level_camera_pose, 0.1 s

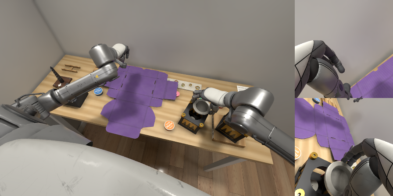R 257 555 324, 3 99 13, -64 -8 76, 75, tips 11 6 134, 26 96 135, 7 98 135, -11 46 60. L -122 517 596, 5 95 31, -31 31 -90, 14, tips 16 -29 122, 18 -72 124, 6 -47 80, -11 -44 71. Base. Head 24 56. Camera 1510, 0 83 56, 100 0 0
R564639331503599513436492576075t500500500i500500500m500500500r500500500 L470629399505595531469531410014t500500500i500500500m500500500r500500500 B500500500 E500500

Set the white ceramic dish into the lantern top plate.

R563640329503600505430499571060t501523498i499489500m500489499r500499501 L469629399505595531469531410013 E499500
